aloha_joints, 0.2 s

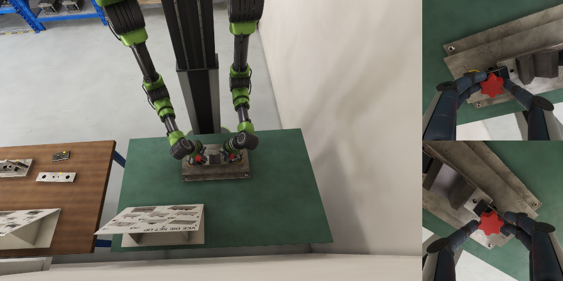R joints -21 4 91 38 -109 73, 413 -26 965, 0 0 -100, 71 -70 0, 44, tips 0 -33 145, 12 28 146, -12 28 146. L joints 0 -3 99 39 -108 75, 417 154 966, 1 -1 -100, -39 -92 0, 32, tips 0 26 145, 12 -19 145, -12 -27 147. Torso joints 830. Base. Camera 868 90 1997, -48 -3 -88, 4 100 -6
[0.001, -0.059, 1.725, 0.682, -1.888, 1.313, 0.25, 0.000, 0.026, 0.145, 0.012, -0.019, 0.145, -0.012, -0.027, 0.147, -0.366, 0.067, 1.582, 0.665, -1.900, 1.280, 0.35, 0.000, -0.033, 0.145, 0.012, 0.028, 0.146, -0.012, 0.028, 0.146, 0.830, 0.000, 0.000, 0.000]

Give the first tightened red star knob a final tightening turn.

[0.002, -0.065, 1.729, 0.679, -1.886, 1.326, 0.31, 0.000, 0.030, 0.145, 0.012, -0.026, 0.146, -0.012, -0.032, 0.147, -0.369, 0.067, 1.584, 0.664, -1.900, 1.282, 0.18, 0.000, -0.020, 0.142, 0.012, 0.023, 0.145, -0.012, 0.023, 0.145, 0.830, 0.000, 0.000, 0.000]
